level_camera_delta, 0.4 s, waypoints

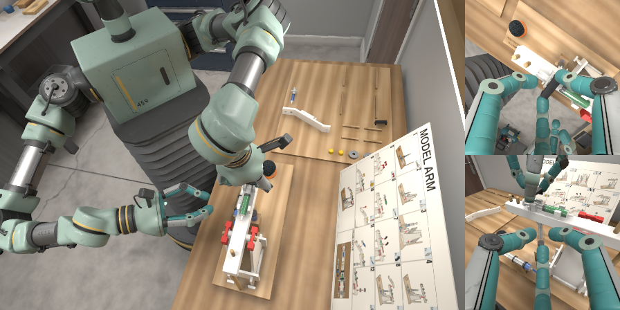R -137 559 269, 94 22 24, 11 49 -87, 20, tips 0 -18 146, 15 9 147, -16 9 147. L -33 527 319, 10 96 26, 72 11 -68, 31, tips 0 27 146, 13 -8 142, -24 -14 146. Base. Camera 799, -11 81 58, 99 13 0

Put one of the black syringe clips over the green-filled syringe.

R500500500500500500499t500501500i500500500m500500500 L494505500495500485485t500491497i500500500m507511496 B500500500
